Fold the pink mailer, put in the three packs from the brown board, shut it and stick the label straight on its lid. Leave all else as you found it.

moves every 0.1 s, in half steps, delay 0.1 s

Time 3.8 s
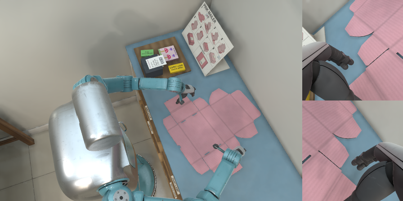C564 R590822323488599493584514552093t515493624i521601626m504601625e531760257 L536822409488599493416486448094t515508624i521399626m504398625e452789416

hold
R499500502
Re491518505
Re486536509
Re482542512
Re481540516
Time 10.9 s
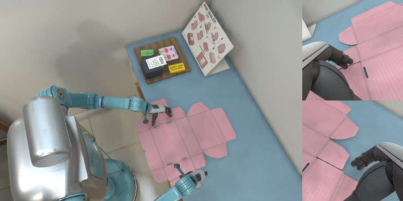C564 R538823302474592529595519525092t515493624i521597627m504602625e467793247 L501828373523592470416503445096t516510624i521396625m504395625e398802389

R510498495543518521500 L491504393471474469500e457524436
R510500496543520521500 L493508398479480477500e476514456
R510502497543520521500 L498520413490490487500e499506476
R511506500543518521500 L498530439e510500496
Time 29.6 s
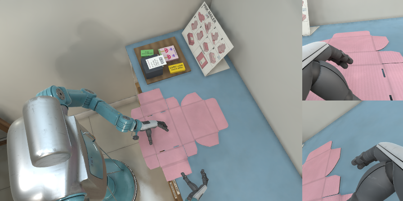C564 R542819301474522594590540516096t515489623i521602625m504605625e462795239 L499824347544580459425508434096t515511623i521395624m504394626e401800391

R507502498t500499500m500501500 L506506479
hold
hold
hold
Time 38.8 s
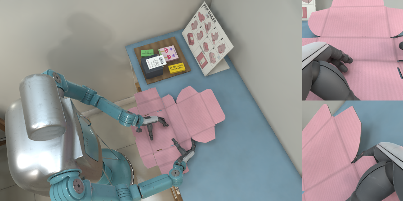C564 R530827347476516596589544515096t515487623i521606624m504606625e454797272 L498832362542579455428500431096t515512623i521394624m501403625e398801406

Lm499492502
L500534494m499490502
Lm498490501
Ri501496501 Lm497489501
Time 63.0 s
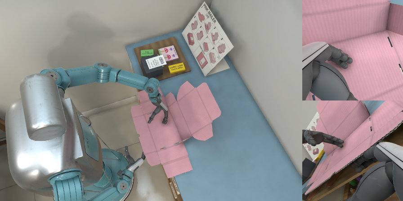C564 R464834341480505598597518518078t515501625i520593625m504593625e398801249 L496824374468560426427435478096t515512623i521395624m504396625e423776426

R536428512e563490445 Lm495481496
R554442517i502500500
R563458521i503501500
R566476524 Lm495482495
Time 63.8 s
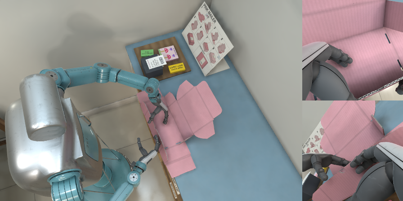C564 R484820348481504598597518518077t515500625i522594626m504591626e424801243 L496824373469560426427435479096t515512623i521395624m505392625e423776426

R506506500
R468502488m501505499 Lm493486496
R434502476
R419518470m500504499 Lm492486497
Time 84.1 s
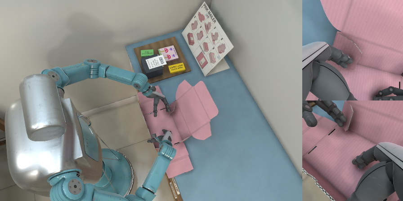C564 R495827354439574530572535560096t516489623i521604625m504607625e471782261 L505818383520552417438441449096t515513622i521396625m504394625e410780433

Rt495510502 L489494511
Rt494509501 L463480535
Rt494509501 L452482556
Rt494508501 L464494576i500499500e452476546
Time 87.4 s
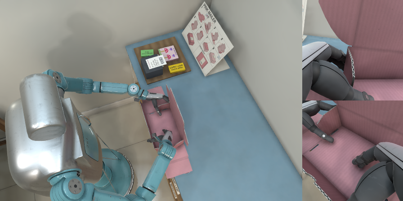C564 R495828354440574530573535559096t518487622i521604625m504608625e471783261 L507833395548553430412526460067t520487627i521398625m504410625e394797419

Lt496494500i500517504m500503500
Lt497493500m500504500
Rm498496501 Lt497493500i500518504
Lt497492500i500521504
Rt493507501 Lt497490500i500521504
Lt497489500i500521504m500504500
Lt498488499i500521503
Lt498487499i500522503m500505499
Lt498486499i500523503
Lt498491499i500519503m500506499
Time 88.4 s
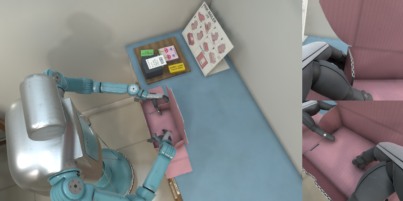C564 R495828354439574530572535559096t519488622i521604625m504606625e471782261 L507833396548553430412526459065t519484627i521397625m504410625e394797418

Lt498496500i500515503m500504500
Lt498501500i500512503m500503500
Rt492506501 Lt498505500i500511502m499502500
Lt498505500i500511503m499501500
Li500512503
hold
Lt498500500i500516503m500501500
Lt498492500i499520504m500503500
Lt498491500
Rm497499500 Lt498493500i500515503
Lt498497500i500515503
Lt498498500i500515503
Lt498499500i500514503m500502500
Rm498499501 Li500513503
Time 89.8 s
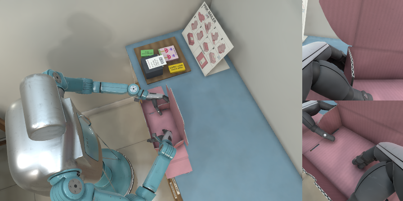C564 R495828354439574530572535559096t519487622i521604625m504606625e471783261 L507833396548553430412526460065t520485627i521399626m504410626e394797418

Lt498500500
Lt498501500i500514503m500501500
Lt498500500i500516503
Lt498499500
Li500514503m500502500
Li500511503
L495512485501504503500t498501501m500501500
Li500512503
Rm498500500 Lt498498500i500517503
Lt498487499i500521504m500504499
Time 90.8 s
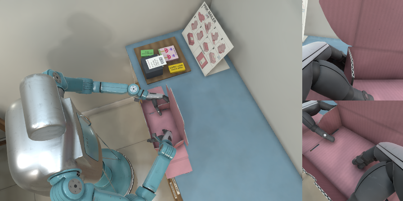C564 R495828354439574530572535559096t519487622i521604625m504606625e471783261 L507833396548553430412526459069t521488628i521397625m504410626e394797419

Lt498473497i499529504m500508499
Lt498477497i499526503
R496518494 Lt499484497i500526502m501510499
R492506493 Lt500501499i500520502m500506500
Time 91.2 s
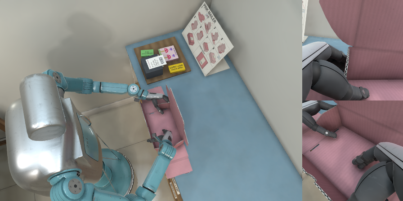C564 R495828354439574530572535559096t518488622i521604625m504606625e471783261 L507833396548553430413526459049t518472626i520403626m504412625e394797419

R486486492t492508501i500499500m498497500 Lt500512500i500512501m500502499
R471448491i500499500m499496500 Lt499517501i499504501m500499500
R460416486502502501500t498507501i500499500m501496500 Lt499516500i499500500m500497500
R474422474511506500500t503500501m502498500 Lt496500498i500511498m500511500
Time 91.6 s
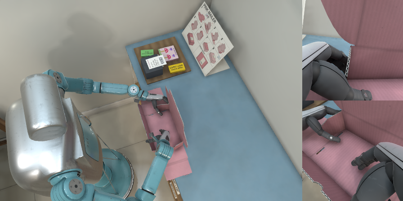C564 R489818352439574530573536559091t511495623i521599626m502603625e471781256 L507834394547554430412525460057t522483626i520408627m504413625e394798418

R494444461523514501500t504498501e481490428 L495506496t495499498i501510498m500511500
R509466450536522501500t504496501 Lt493499499i501509499
R514476443543526500500t502498501i500503499m500499500 Lt494502500i500502500
R514486437545528501500m500499500 Lt495503500i500501500m500504499
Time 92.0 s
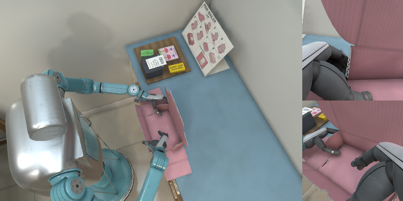C564 R490808343446564554581522555093t515492624i521598627m504602625e463780239 L507834394547554430412525461050t521483624i521416626m504419626e394798418

R514490432539526498500 Lt495503500
R509498435523514492500 Lt495504500i500500499
R500506440502502484500
R493512446489494472500 Lm500503500
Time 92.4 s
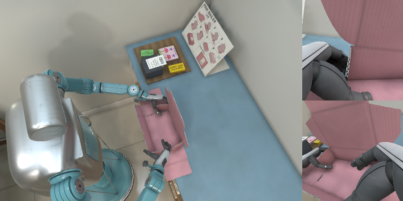C564 R492807330456557570587508548092t515492624i521597627m504601625e453777224 L507834394547554430412525461051t521484624i521416625m504420625e394797418

R492516450482488458500 Lt494504500
R490520455478486453500 Li500501501
R488522459477486450500
R489522463479488451500
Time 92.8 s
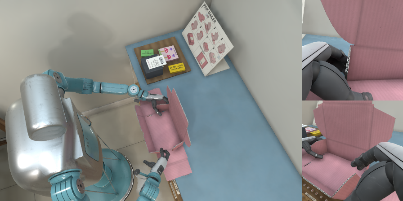C564 R491811320474578557582487556092t515492624i521597627m504601625e449770216 L507834394546553429412525461052t521485624i521415625m504420626e394797419

R490522466479488451500 Li500501500
R490524466479490451500
R490524466479492451500
R492522465479492451500
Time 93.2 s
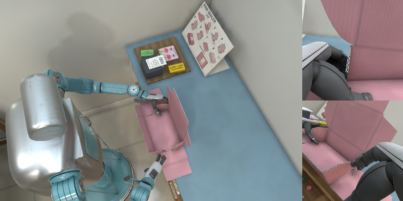C564 R490817312501591542569468565092t515492624i521597627m504601625e441769211 L507834394547553429412525461052t521485624i521415625m504420626e394797419

R496522466478492453500
R497522469476490452500
R497522469473490453500i500504499
R497520471472490452500t500503501i500505499m500499500
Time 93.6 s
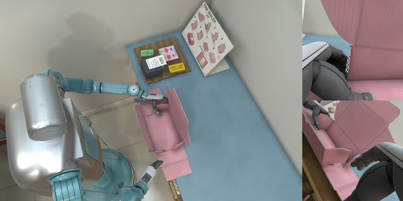C564 R490821304532591528550459576092t515492624i521598627m504601625e431771209 L507834394547553429412525461052t521485624i521415625m504420626e394797418

R500520472471490454500t500508502i500501500m500497501
R501522475469490453500t500501500i500503499m500499500
R503524477469488453500t500504501i501500500m500498500
R502526479468488455500t500496499i500502500m500501500
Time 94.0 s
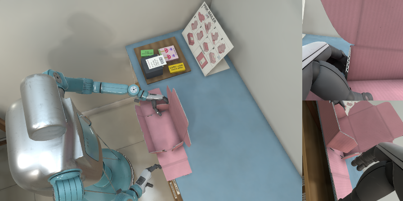C564 R491825298560579513530463588089t515496625i521601626m504599625e419776211 L507834394547553429412525461052t521485624i521415625m504420626e394797419

R504528480468490455500i500500499
R507532483468490455500
R508536486468488455500
R511542489469488458500t500501500i500504499
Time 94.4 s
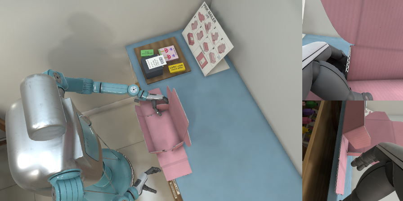C564 R493831294582557502512478597090t515494625i521597627m504600626e407783218 L507834394546553429412525461052t521485624i521415625m504420626e394797419

R514550493472488457500t500510502i500499500m500497500
R519564495473488455500t500499500i500503499m500501500
R519572497474490457500t500507501i500498500m500497500
R508548501482494474500t500495499i501503499m500501500
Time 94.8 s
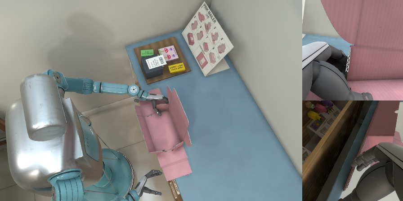C564 R498843292596528501499497600088t515496625i521598626m504599626e393797243 L507834394546553429412525461052t521485624i521415625m504420626e394797419

R501518503t500497499
Ri500502499
hold
hold
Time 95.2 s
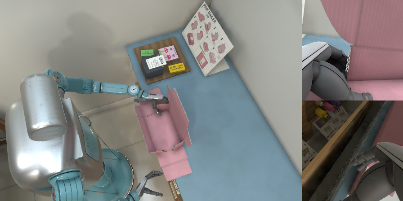C564 R498845292597524502498500600091t515494625i521600625m504600626e392799247 L507834394546554429412525461052t521485624i521415625m504420626e394797419

hold
R500498500
hold
hold
hold
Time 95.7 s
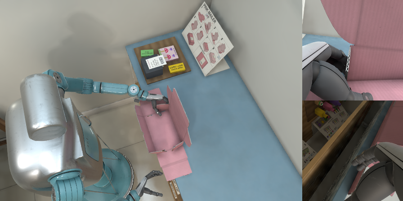C564 R498845292597524501498500600091t515493624i521600625m504600626e392798246 L507834394546553429412525461052t521485624i521415625m504420626e394797419

L497508497
L497510497
R500500500 L497514497
L495516496
hold
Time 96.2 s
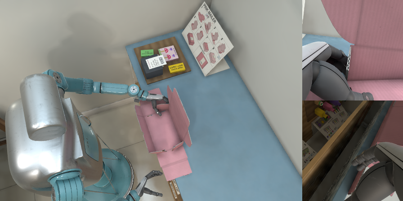C564 R498845292597524501498500600091t515493624i521600625m504600626e392798246 L507835394546553429411525461052t523485624i521415625m504421626e394798418

hold
hold
Re504498491
Re511494477
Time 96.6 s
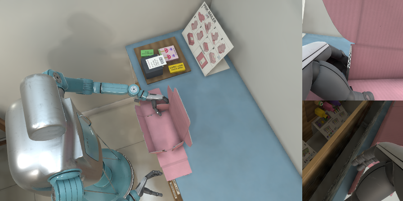C564 R498844292597524501499500600091t515493624i521600625m504600626e392798246 L506835394546553429411525461051t523485624i521415625m504420626e394798418

Re518492466
Re518490466
Re518492471
Re517492474
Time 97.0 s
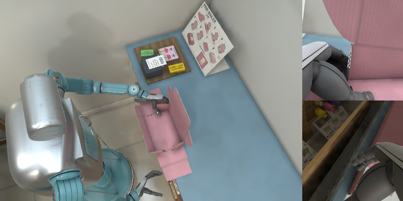C564 R498845292597524501499500600091t515493624i521600625m504600626e396796239 L506835394546553429411525461051t523485624i521415625m504420626e394798418

Re516492476
Re515492478
Re516492481
Re516492481
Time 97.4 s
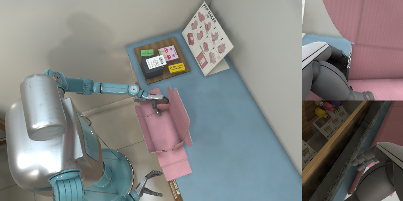C564 R498845292597524501499500600091t515493624i521600625m504600626e399795234 L506835394546553429411525461051t523485624i521415625m504420626e394798418

Re516492481
Re516494481
Re516492482
hold
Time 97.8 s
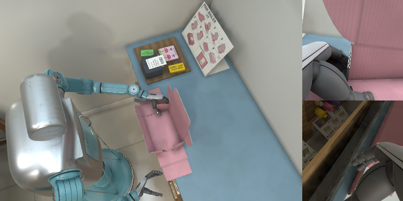C564 R498845292597524501499500600091t515493624i521600625m504600626e403793231 L506835394546553429411525461051t524485624i521415625m504420626e394798418

hold
hold
R538506498500498500500
R568508497500496500500
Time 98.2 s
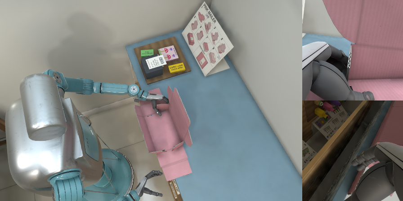C564 R500845292597524502498500600091t515493624i521600625m504600626e406794230 L506835394546553429411525461051t524484624i521415625m504420626e394798418

R562498495
R535484494
R512466496503500503500
R505450498508500507500
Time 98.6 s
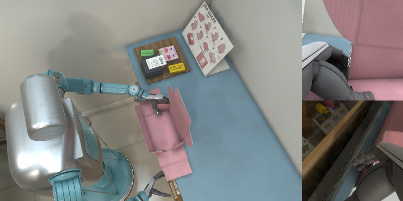C564 R509842291597525503497499600092t515493624i521600625m504600626e414793228 L506835394546553429411525461052t524484624i521415625m504420626e394798418

R499452502521502517500m500501499
R497458507533504526500
R496466509539504531500
R496472509542506534500
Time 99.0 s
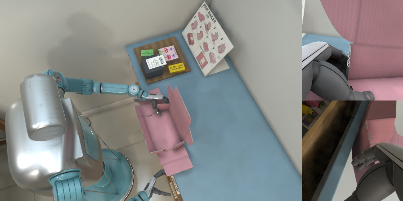C564 R508833292591540508501478598092t515493624i521600625m505600625e414788223 L507835394546553429411525461051t524484624i521415625m504420626e394798418

R496474511544506535500m499501500
R494474515545506533500
R491472522543506532500
R489474528543506532500
